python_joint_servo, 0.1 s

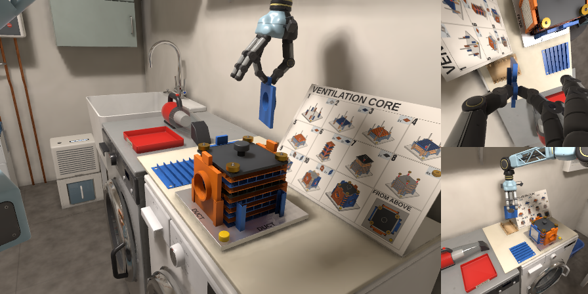R joints 21 44 29 67 -17 78 -134, 851 -59 295, -6 5 -100, -77 63 8, 3, tips 0 -13 175, 30 99 175, 0 13 177, -30 99 175. Torso joints 530. Base. Camera 92 -519 402, 71 60 -36, 65 -76 3
arm.servo_j([0.365, 0.761, 0.514, 1.165, -0.303, 1.359, -2.344])
arm.gripper.move(0.003)
arm.move_thumb(0.000, -0.013, 0.175)
arm.move_index(0.030, 0.099, 0.175)
arm.move_middle(0.000, 0.013, 0.177)
arm.move_ring(-0.030, 0.099, 0.175)
torso.move(0.530)
base.move(0.000, 0.000, 0.000)

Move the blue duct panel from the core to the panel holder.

arm.servo_j([0.323, 0.881, 0.524, 1.000, -0.363, 1.408, -2.495])
arm.gripper.move(0.000)
arm.move_thumb(0.000, 0.007, 0.165)
arm.move_middle(0.000, -0.019, 0.160)
